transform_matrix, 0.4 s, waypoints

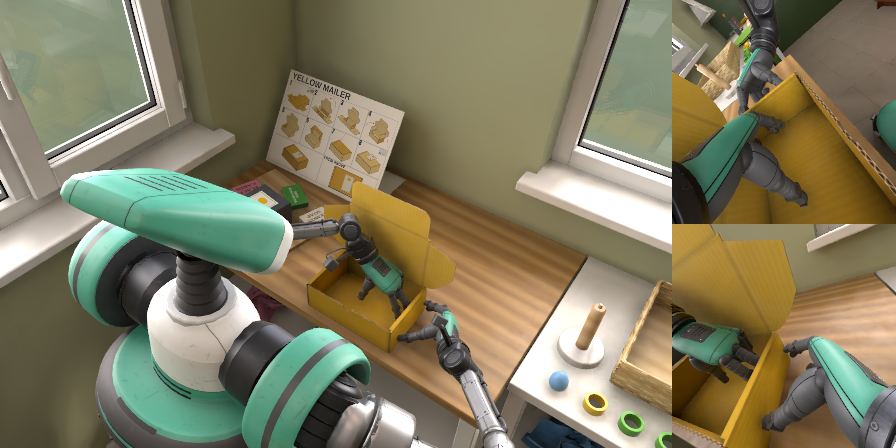R 492 -120 839, 2 84 -54, 100 -2 0, 96, tips 13 -11 122, 24 105 124, 6 106 126, -10 40 66, -22 39 60. L 489 -27 824, -1 -2 -100, -4 100 -2, 96, tips 15 12 123, 24 -106 124, 7 -105 126, -10 -40 66, -21 -39 60. Base. Camera -254 -490 1886, 57 47 -67, 62 -78 -1
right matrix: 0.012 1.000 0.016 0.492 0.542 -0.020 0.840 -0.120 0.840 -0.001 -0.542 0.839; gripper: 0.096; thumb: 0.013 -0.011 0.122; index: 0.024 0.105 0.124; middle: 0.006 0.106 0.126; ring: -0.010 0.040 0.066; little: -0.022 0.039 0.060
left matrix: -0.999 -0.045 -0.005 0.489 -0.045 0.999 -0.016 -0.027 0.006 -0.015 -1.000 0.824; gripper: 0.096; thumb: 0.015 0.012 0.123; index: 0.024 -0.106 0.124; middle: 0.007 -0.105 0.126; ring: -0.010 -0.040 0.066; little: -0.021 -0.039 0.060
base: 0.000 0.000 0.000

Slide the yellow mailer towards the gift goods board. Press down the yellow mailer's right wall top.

right matrix: 0.005 1.000 0.008 0.490 0.538 -0.009 0.843 -0.113 0.843 0.000 -0.538 0.839; gripper: 0.087; thumb: 0.019 -0.008 0.123; index: 0.027 0.098 0.127; middle: 0.006 0.107 0.125; ring: -0.010 0.040 0.065; little: -0.021 0.039 0.060
left matrix: -0.999 -0.037 -0.005 0.488 -0.037 0.999 -0.016 -0.032 0.006 -0.016 -1.000 0.826; thumb: 0.015 0.012 0.124; middle: 0.007 -0.122 0.120
base: 0.009 0.012 0.003
